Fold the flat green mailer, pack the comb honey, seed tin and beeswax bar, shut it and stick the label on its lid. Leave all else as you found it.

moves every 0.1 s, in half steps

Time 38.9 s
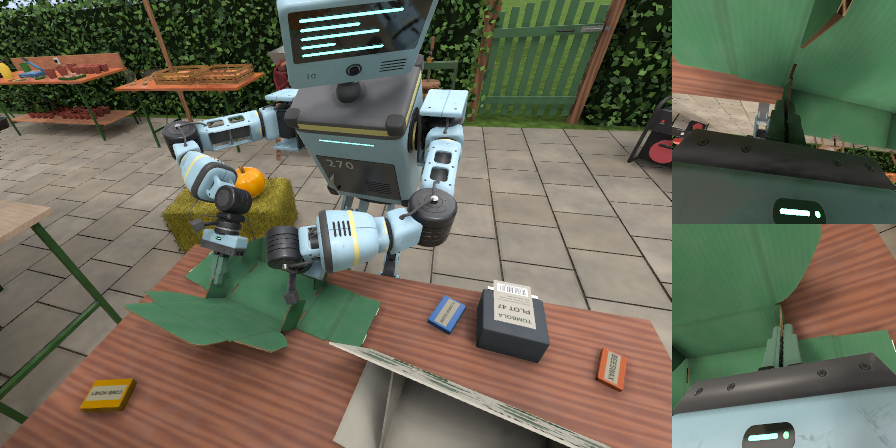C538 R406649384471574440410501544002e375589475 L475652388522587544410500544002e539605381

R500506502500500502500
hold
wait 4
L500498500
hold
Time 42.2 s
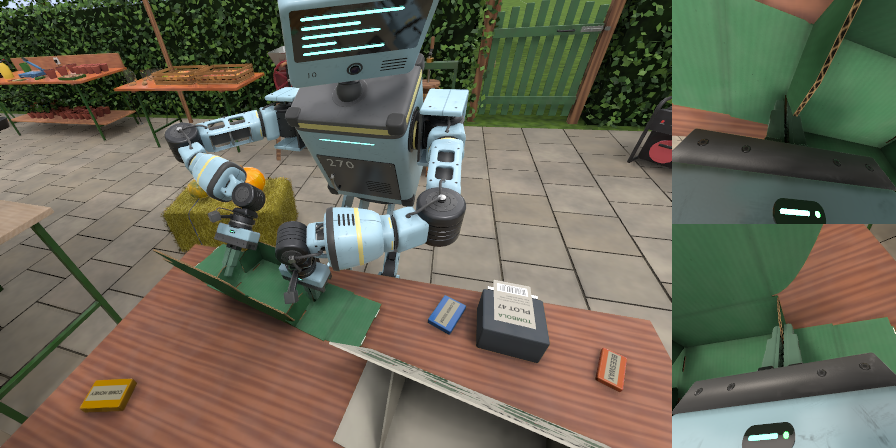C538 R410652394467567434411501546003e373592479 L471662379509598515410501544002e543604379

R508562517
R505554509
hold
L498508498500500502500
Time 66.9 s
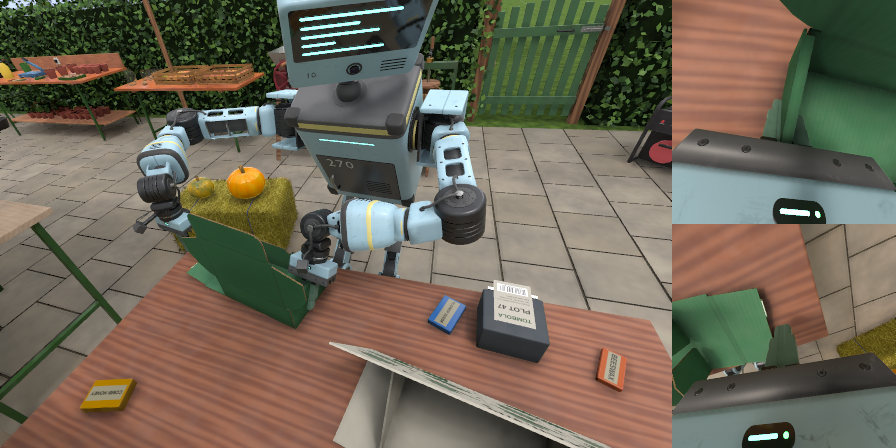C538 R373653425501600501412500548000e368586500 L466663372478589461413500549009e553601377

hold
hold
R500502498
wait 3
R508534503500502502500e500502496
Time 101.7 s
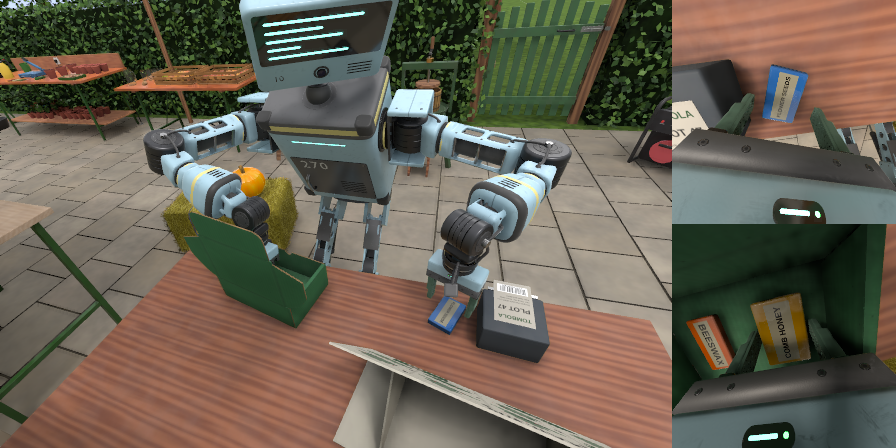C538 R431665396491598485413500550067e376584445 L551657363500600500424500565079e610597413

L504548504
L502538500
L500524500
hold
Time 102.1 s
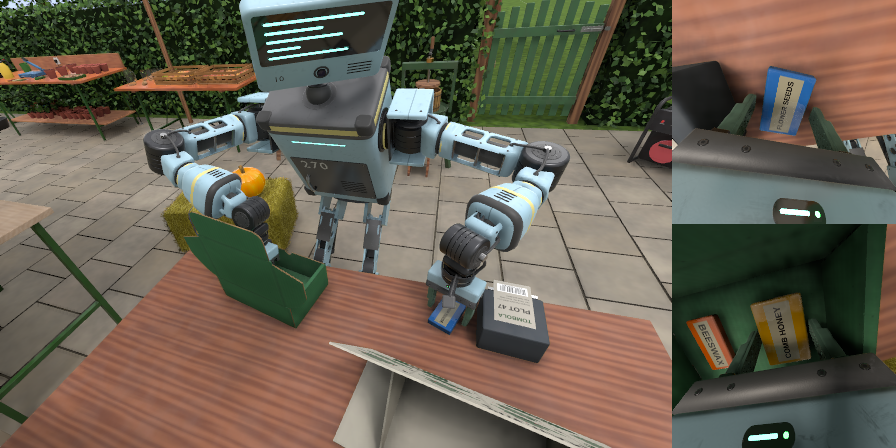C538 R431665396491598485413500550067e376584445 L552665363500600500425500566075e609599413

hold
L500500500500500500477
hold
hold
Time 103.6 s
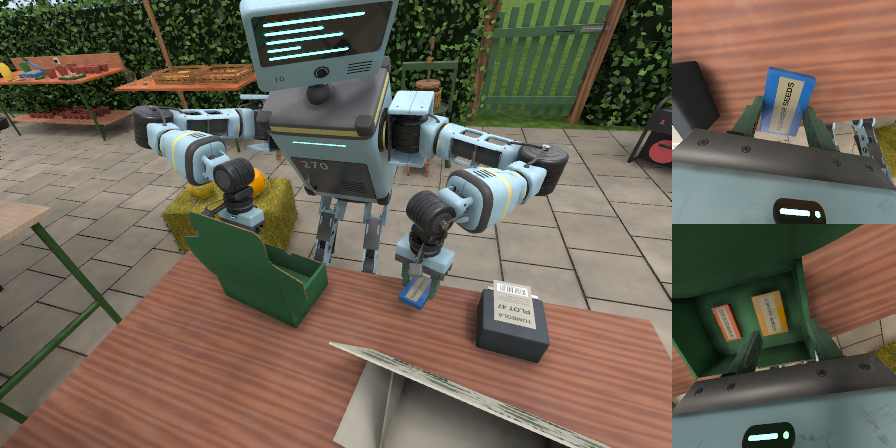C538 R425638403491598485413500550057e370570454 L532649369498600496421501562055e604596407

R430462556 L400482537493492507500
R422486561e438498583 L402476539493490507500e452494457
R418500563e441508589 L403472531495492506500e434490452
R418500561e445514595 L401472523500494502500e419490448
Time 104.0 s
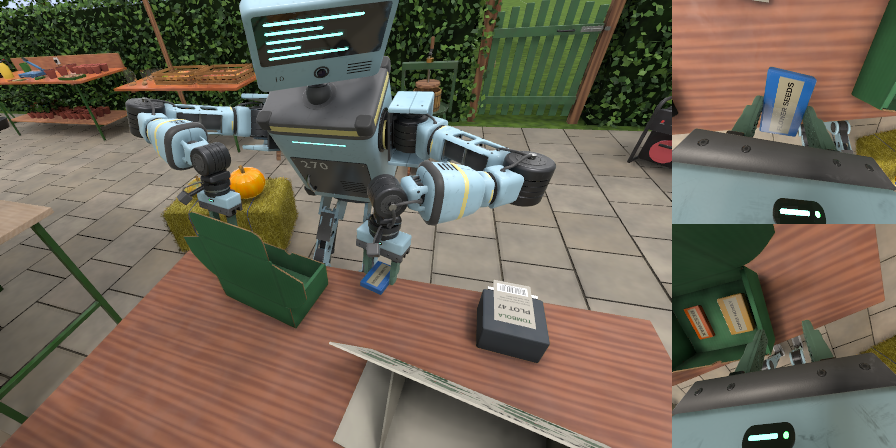C538 R408635416491598485413500550050e357569473 L510643377494599492418500557055e592595397

R418490561e450516600 L398472518504494498500e403490445
R424478555e465514595 L396472514504494498500e396488454
R455484534 L398476513504496498500e395490460
R487494511 L399476511504496498500e390486470
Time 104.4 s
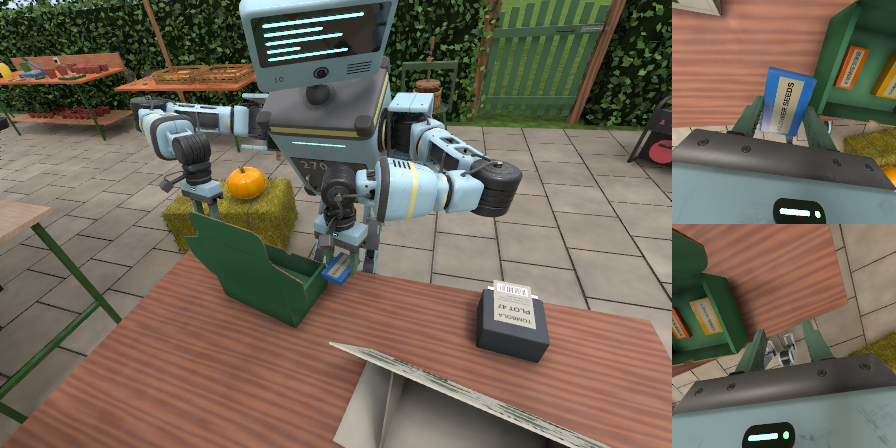C538 R395632426492598484413500550050e349572491 L490638380496600494416500554055e570593386

R500500500 L397484510506496497500e386488477
L397494510506496497500e387492485
L398518513504498496500e394506492
R500498500 L407534511502498498500e406514499
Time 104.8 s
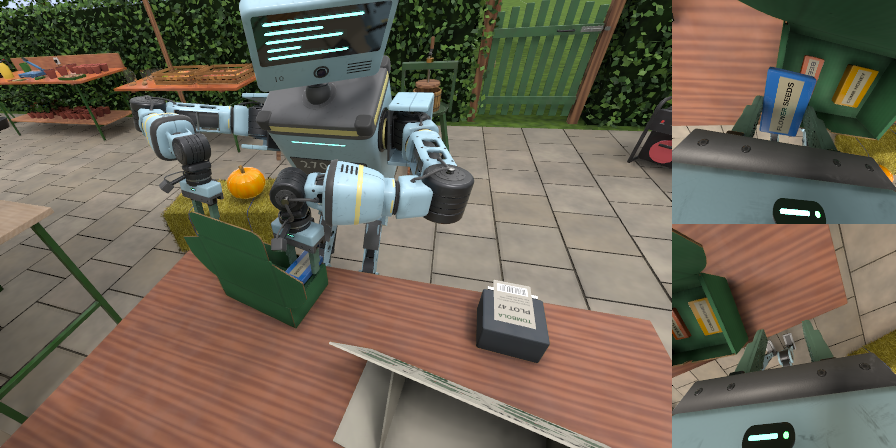C538 R395632426491598485413500550050e349572491 L465639382499600498414500551055e545591383

L425560509502496498500e423530505
L445580505e445540507
L470584503502500500500e473540506
L486574501
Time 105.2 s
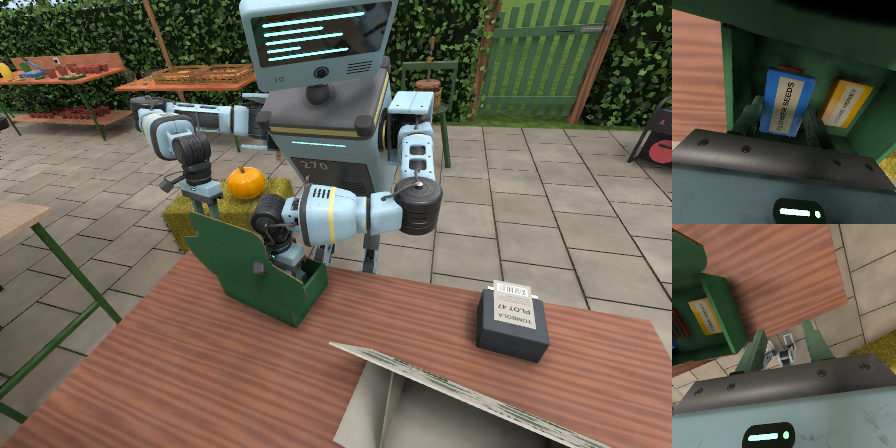C538 R395632426491598485413500550050e349572491 L455655383500600500413500550055e532599384

L496556500
L500538500500498500510
L500520500500498500509
hold
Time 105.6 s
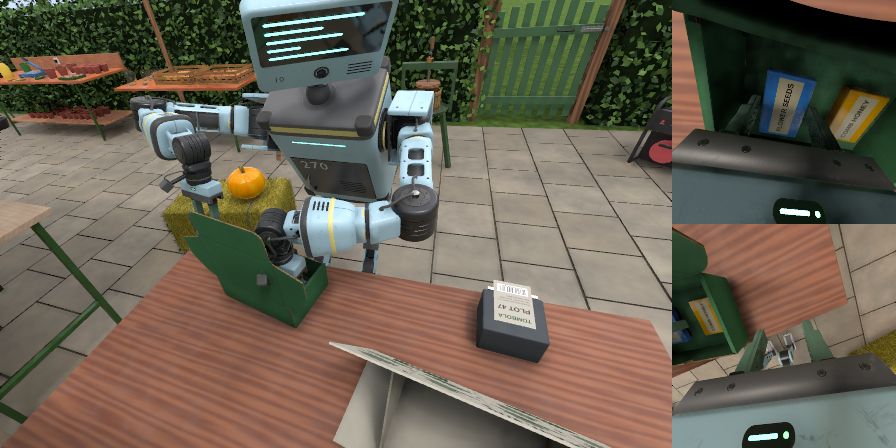C538 R395632426491598485413500550050e349572491 L455662383500600500413500549064e531604384

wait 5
R498500500
hold
hold
hold
R498494498500484500500 L506456501500502500500
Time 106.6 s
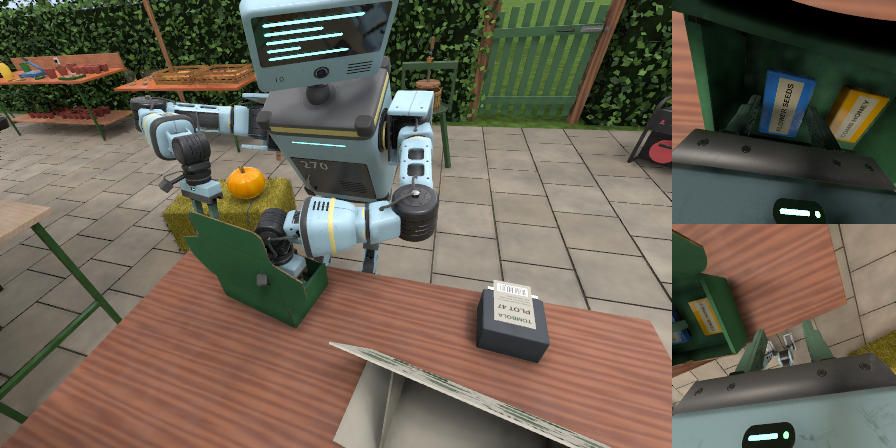C538 R395632426491598485413500550050e349572492 L455662383500600500413500549064e531604384

R496486496498470500500 L512414499500504502500
R494482495496464500500 L521398494498508502500
R493484493498464500500 L533406489498512502500e531448495
R491484487498464500500 L546412480498516504500e551450495
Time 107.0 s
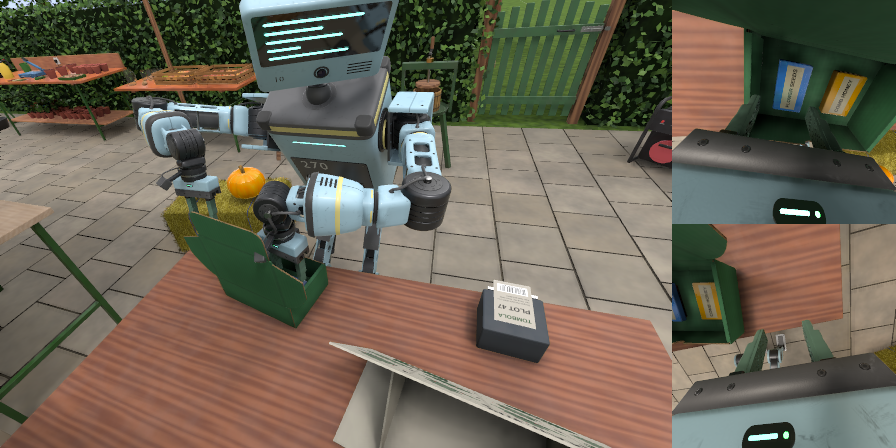C538 R393629425495598482404501527050e348573495 L459642382499600499416500554064e537594383

R490484483498466500500 L559424471495520506486
R486486481498466502500 L573444467495526506500
R482486474496464502500e500498502 L580456461495530508500
R477488466498464500500e500496498 L581472455493532507500
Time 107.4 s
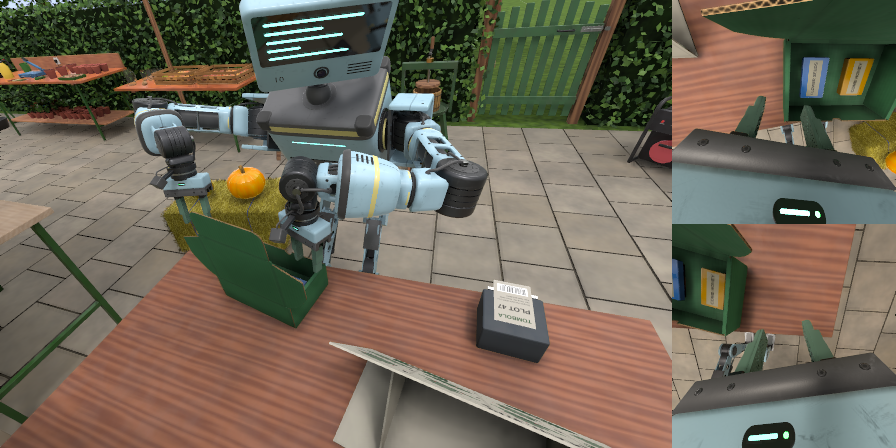C538 R390626420500598479400500501050e348573496 L474629375494600497428498569050e553588383

R472490457498466500500 L575480451493534507500
R469494449498468500500 L565486448493534507500
R467494449498472500500 L551488445493534507500
R479496468498482502500 L536490439493534507500
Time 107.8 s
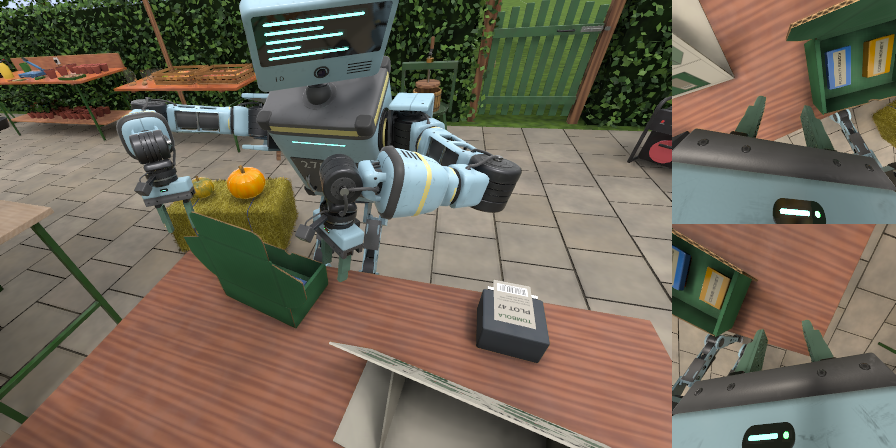C538 R385624412505598479402501479050e348574492 L487625366487599494445498584050e568589386

R491500489 L522492436493534507500
L504494432493534507500e498498500
L490494435493532507500
R500500500 L490496459495520506500
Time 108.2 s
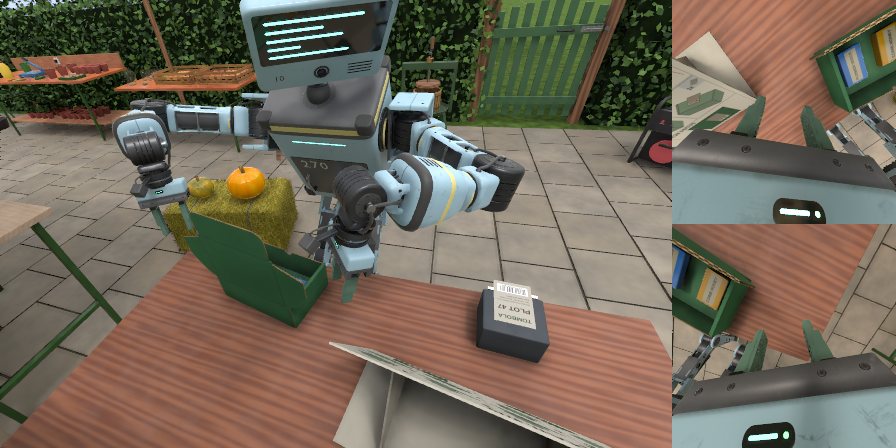C538 R383623409506597478403500474050e349574491 L490623350479598495471499596050e568589386

hold
hold
hold
R511500467 L471500493
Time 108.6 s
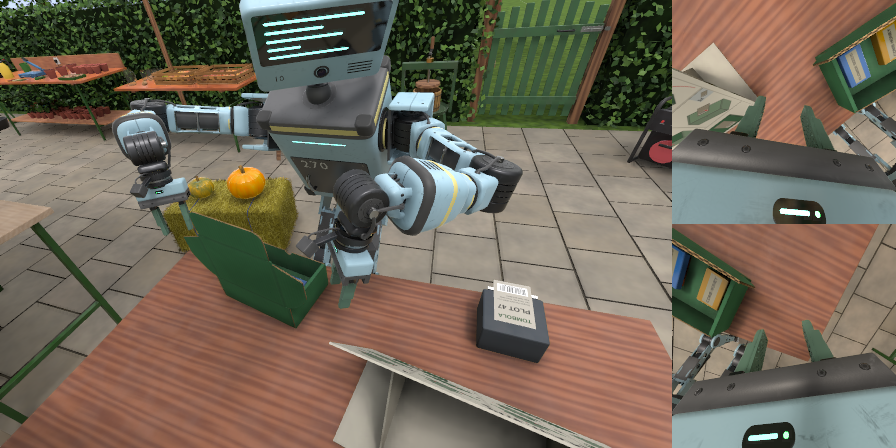C538 R383623409506597478403500474050e349574491 L490623348478597494474500597050e568590386

R526500436500500500497 L445500489500500500497
R540502439e526486436 L438502500
R548502460e525484450 L444502519
R551498471e522486460 L449498531
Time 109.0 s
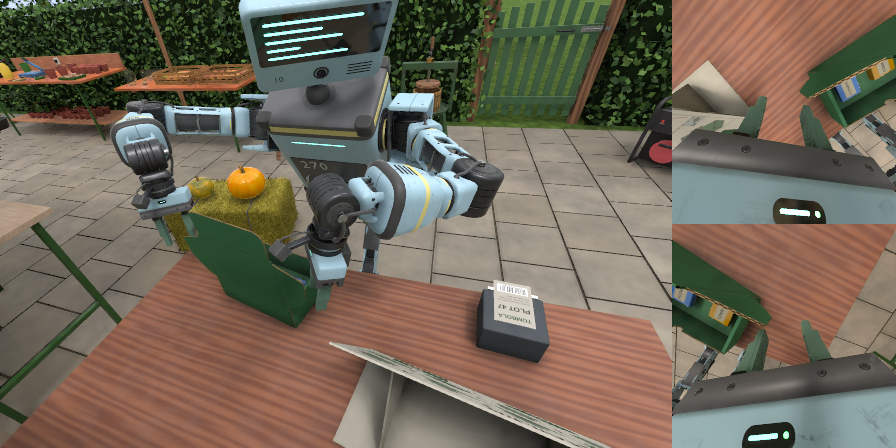C538 R389624398506598479403500474047e354571478 L479624348479598495474500597047e557589383

R551498473498500500493 L451498532500500500493
R540502478 L462500523
R528502485500500500493 L472502515500500500493
R515500495 L489500511
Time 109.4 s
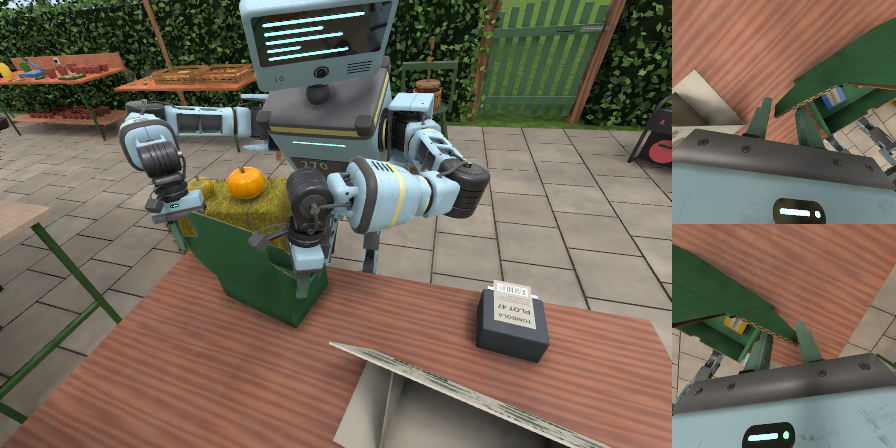C538 R399624393505597478403500474033e358570471 L469623354479598494474500597033e551589383

R507498507500500500493 L501500510500500500493
R507498513 L509498511
R509498515500500500493 L511500515500500500493
R510500517 L510500517e516494502
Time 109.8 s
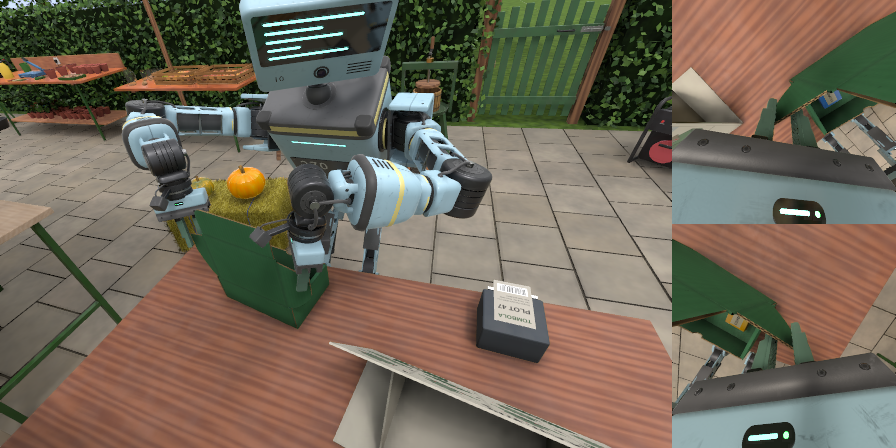C538 R401623395505597478403500474020e357569472 L470623357479598494474500597020e553589383

R512500517500500500493 L508500519500500500493
R514500517 L506500521
R515498515500500500495 L504500520500498500495
R515500511 L500500520
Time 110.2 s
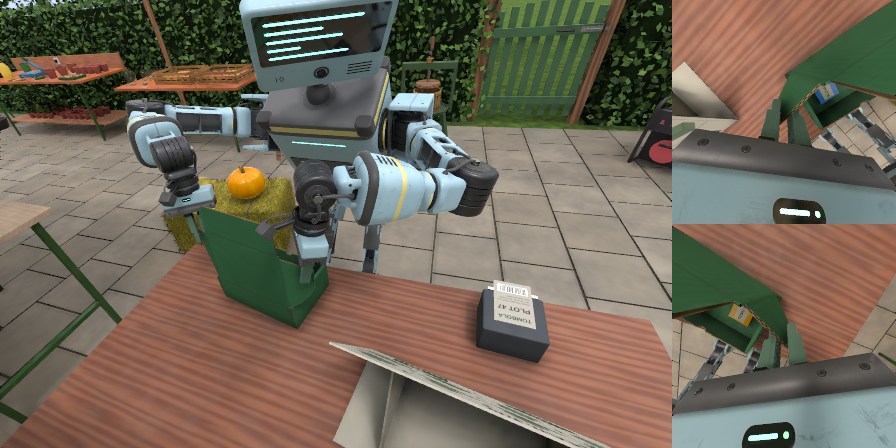C538 R404624398506597478404500473011e357569473 L471623360478597494474500597012e556589383

R513500509500502500497 L500498516500498500496
R514500505500506500500 L499498514500496500500
R510500503500512500497e507490495 L499498510500490500497
R512500503500520500500e509484495 L497500512502480500500
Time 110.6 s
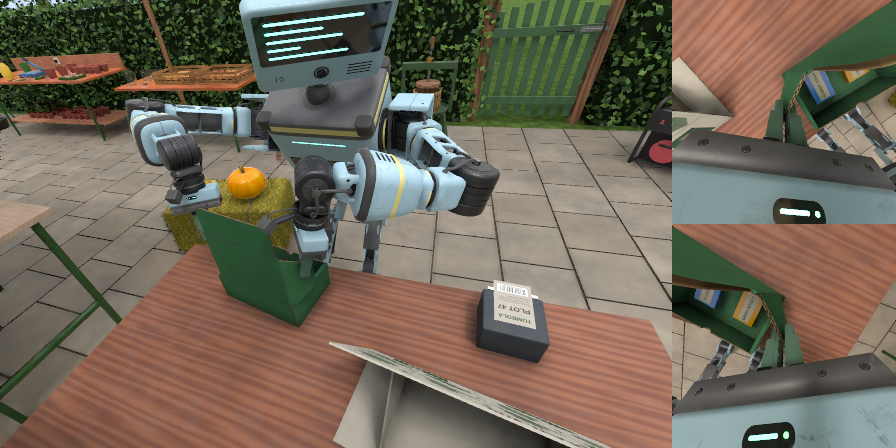C538 R407623400505597478403500477004e357568472 L471623364479597493471501596004e556588383

R510500503500530500500 L497500510502470500500
R510502503500536500500 L497500512502464500500
R510502501500538500497 L495500512500462500497
R512502501500538500500 L495500512500462502500
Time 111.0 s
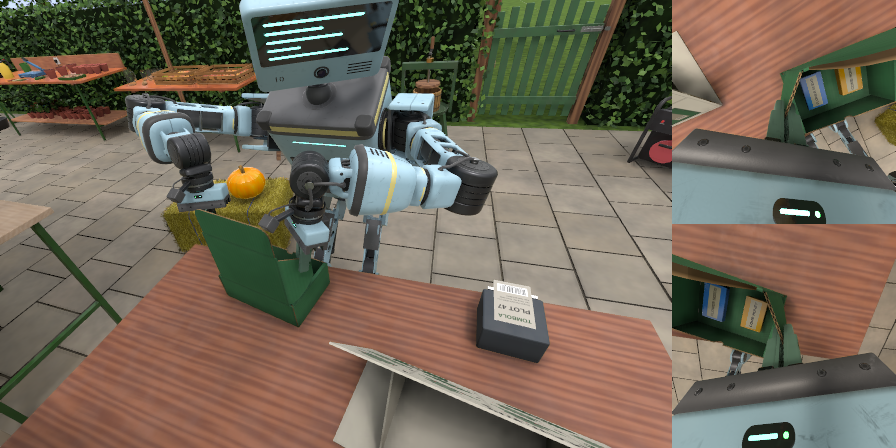C538 R410623400500597477400500499003e360565470 L470623367481597488450501587002e554588383

R512502501498540500500 L493502511500460502500
R512502499498540502504 L493502511500460502504
R512504499498540502500 L493502511500460502500
R512504499496538502500e520482484 L493502511500462504500e490490499
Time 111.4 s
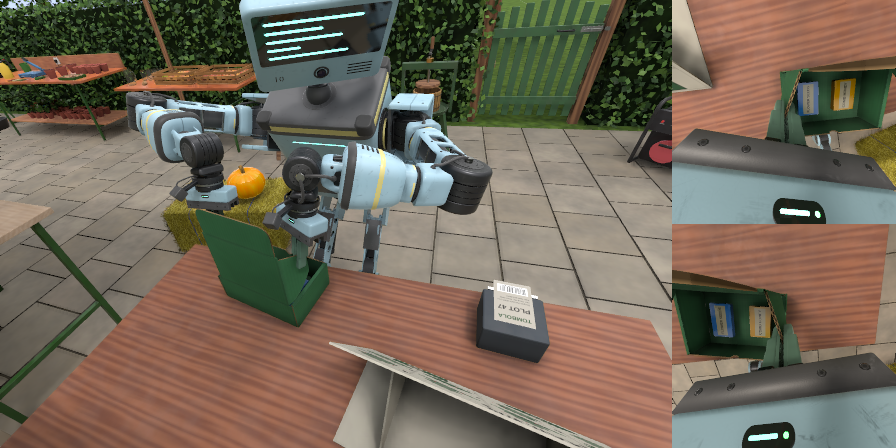C538 R414623400493597477404500526003e363563466 L468623370484597482428501570002e552587383

R512504499496538502500e522480484 L491504511500462504500
R512504499496538502500 L491504511500462504500
R512504499498536502500 L493504511500464502500
R506502499498524502500 L495502508502478502500
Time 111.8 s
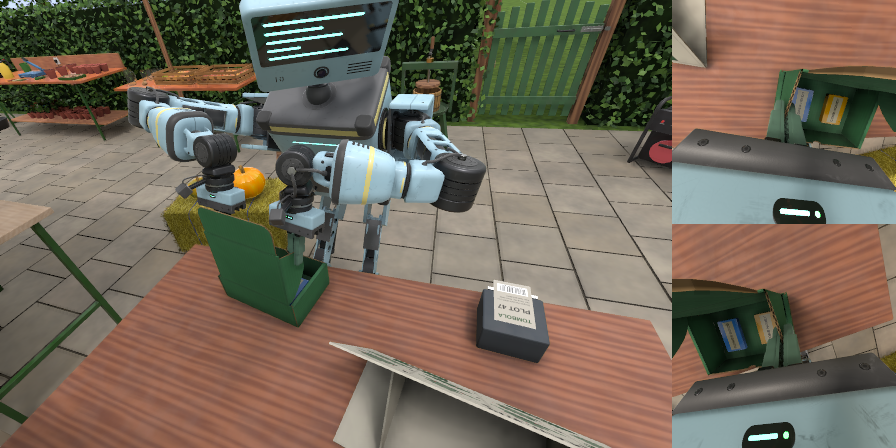C538 R417624399487596476413500550003e368560463 L466624373487596475413500549002e549585383

R500502500 L500502502502490500500
hold
L502502500502498500500
hold
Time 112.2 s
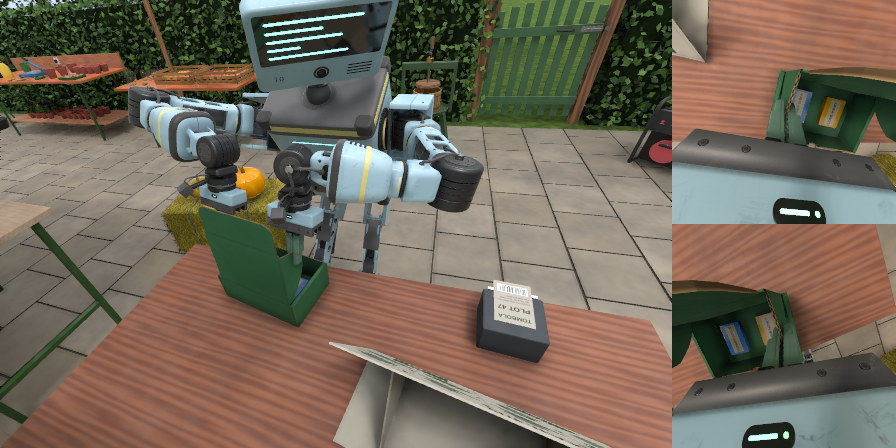C538 R418624399486596476415501553003e368559462 L465624373487596475411500546002e548585383

R496504502498504502507 L502504500500498502507
R498514504487504507500 L504514502489498507500
R499524508477502514500 L506524505477498514500
R499532510472502517500 L507532507472498517500
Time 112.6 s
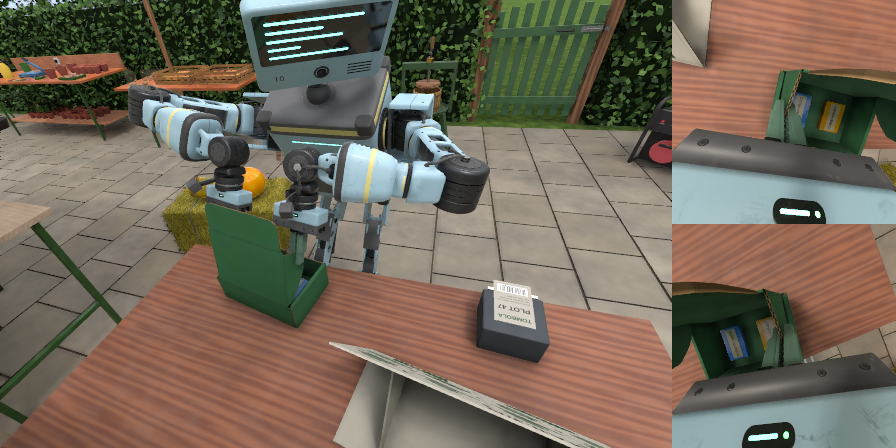C538 R418626400479591464415501553003e368559462 L466626374480591463411500546003e551587383

R499538508470502517500 L506538505472498517500
R500542504470502517500 L504542500472498517507
R498544502470502517500e519510472 L502546498472498517500
R496544500470502517507e521516466 L502546496470500519500
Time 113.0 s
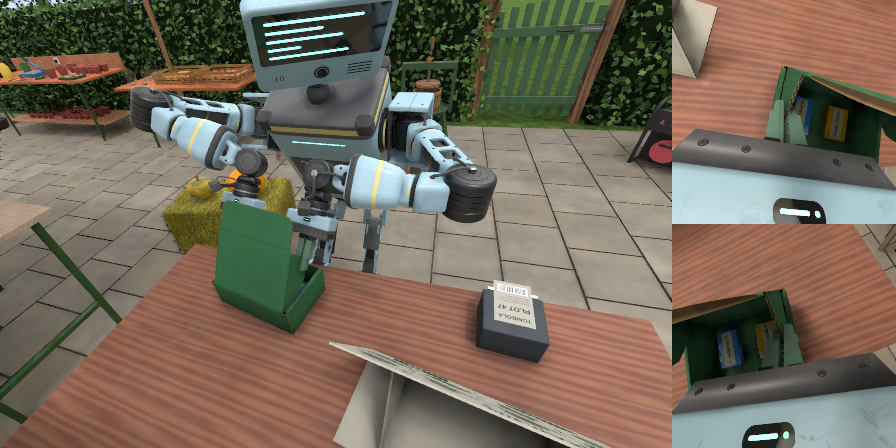C538 R419633401469578446415502553003e371560459 L467632375471579446411498546004e557593383

R494544499470502517500e528526458 L501546494470500519500
R494544495470502515500 L499546492472498519507
R493544491470502515500 L497546490472498519500e505546507
R491544489468502517500 L495548487470500517500e505548507
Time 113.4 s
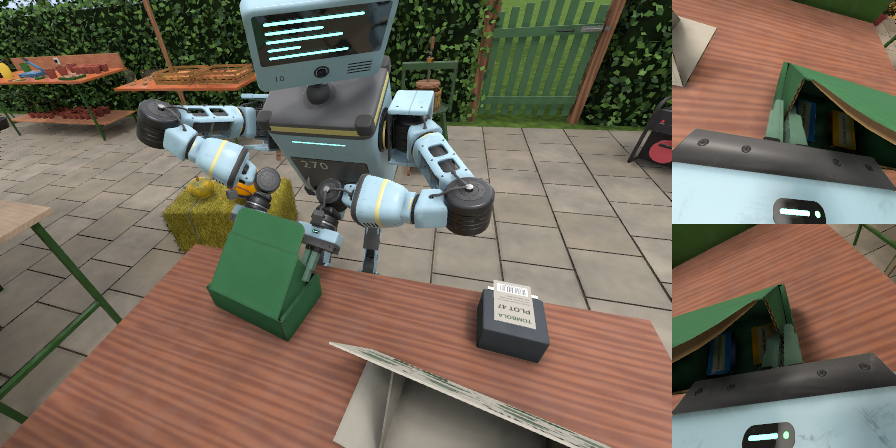C538 R418642400459556428415503552004e377567449 L466642374460556428412497547004e559602384

R491542489470502515500 L495544487472500517500e503550508
R495526493481500508500 L497528492485500511500
R496518500496500502500 L500520496
R497508506515500491500 L506510503515500493500
